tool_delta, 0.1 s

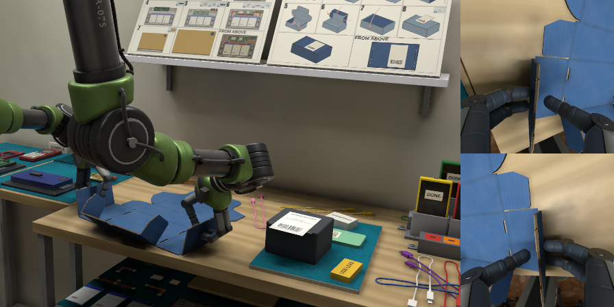R -47 454 1064, -23 95 22, 78 31 -55, 18, tips 0 -18 129, 12 17 131, -12 18 131. L -331 453 1271, 28 95 -15, 76 -32 -57, 18, tips 0 18 130, 12 -17 131, -12 -18 132. Base. Camera 1308, 1 24 97, 100 -5 0

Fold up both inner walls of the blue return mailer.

R499511520496500500501t500500500i500500500m500499499 L498489521504500500500t500500500i500500500m500501500 B500500500
